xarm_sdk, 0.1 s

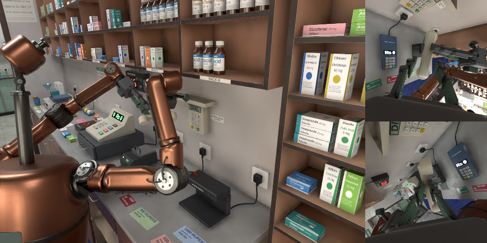R 377 -500 396, 66 31 -68, -62 -28 -73, 17. L 390 -420 410, -33 -69 -65, -67 -31 67, 58. Camera -712 -743 737, 94 13 -33, 12 -99 -4
right.set_servo_cartesian([376.6, -500.4, 396.2, -133.0, 0.1, -65.3])
right.set_gripper_position(106)
left.set_servo_cartesian([389.7, -420.4, 410.3, 133.9, -21.0, -45.0])
left.set_gripper_position(359)

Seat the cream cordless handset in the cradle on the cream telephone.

right.set_servo_cartesian([380.6, -506.3, 401.6, -131.6, -0.5, -69.3])
right.set_gripper_position(0)
left.set_servo_cartesian([407.3, -383.9, 444.8, 133.9, -20.9, -45.2])
